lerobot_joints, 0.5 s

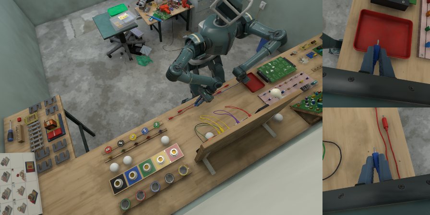R joints 113 58 -128 127 -107 105 -23, 355 -370 76, 0 -64 -77, -100 1 -1, 13. L joints 109 -3 -118 98 -72 100 0, 361 69 76, 1 64 -77, 100 -2 -1, 13. Torso joints 314. Base. Camera 805 -810 1145, -45 16 -88, 47 88 -8
{"right_j1.pos": 113.0, "right_j2.pos": 57.5, "right_j3.pos": -128.0, "right_j4.pos": 126.8, "right_j5.pos": -107.1, "right_j6.pos": 104.6, "right_j7.pos": -23.0, "right_grip.pos": 11, "left_j1.pos": 109.0, "left_j2.pos": -2.6, "left_j3.pos": -118.1, "left_j4.pos": 97.9, "left_j5.pos": -72.4, "left_j6.pos": 100.1, "left_j7.pos": -0.3, "left_grip.pos": 12, "t1.pos": 313.9, "forward.pos": 0.0, "left.pos": 0.0, "turn_left.pos": 0.0}

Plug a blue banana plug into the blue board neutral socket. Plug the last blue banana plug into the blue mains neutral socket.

{"right_j1.pos": 113.0, "right_j2.pos": 57.7, "right_j3.pos": -128.1, "right_j4.pos": 126.8, "right_j5.pos": -107.2, "right_j6.pos": 104.5, "right_j7.pos": -23.1, "right_grip.pos": 0, "left_j1.pos": 108.9, "left_j2.pos": -2.7, "left_j3.pos": -118.1, "left_j4.pos": 97.8, "left_j5.pos": -72.3, "left_j6.pos": 100.1, "left_j7.pos": -0.3, "left_grip.pos": 0, "t1.pos": 314.0, "forward.pos": 0.0, "left.pos": 28.9, "turn_left.pos": -0.1}
